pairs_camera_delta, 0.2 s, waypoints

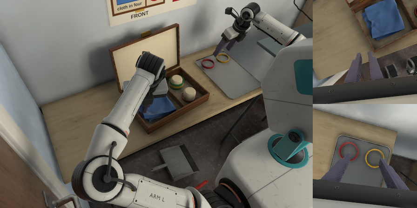R 334 -271 1203, -20 42 89, 82 -43 38, 82. L -56 19 838, -16 45 88, 96 -12 24, 19. Base. Camera 1652, 2 -64 -77

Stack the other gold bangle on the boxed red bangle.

R: position x=+20 y=-9 z=+33 rotation rx=+0.5 ry=+0.2 rz=+0.0 | L: position x=+0 y=+0 z=+0 | base forward=+0 left=+0 turn_left=+0.0
